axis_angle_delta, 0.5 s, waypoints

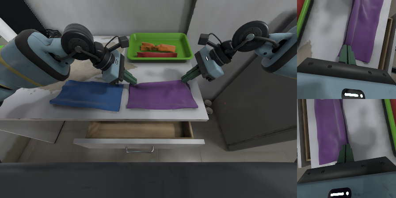R 537 -151 176, 4 58 -82, 100 5 8, 2. L 527 60 176, 10 -56 -82, -99 -6 -9, 2. Base. Head 0 57. Camera 233 0 498, 54 0 -84, 0 -100 0

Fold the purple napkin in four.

right position: 0.3 0.0 -0.2; rotation: 0.00 -1.00 0.01 3.4; gripper: 0.4
left position: 0.4 0.0 -0.1; rotation: 0.15 -0.99 0.00 3.5; gripper: 0.4
base: 0.0 0.0 0.0
head: -0.1 -0.1
